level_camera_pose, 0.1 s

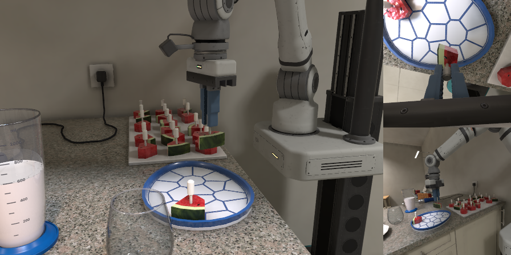R 35 176 665, 0 100 0, -48 0 88, 11. Camera 323, 0 28 96, 100 1 0
R509544416500600500452500588011

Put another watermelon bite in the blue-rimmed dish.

R510545403500600500456500590008
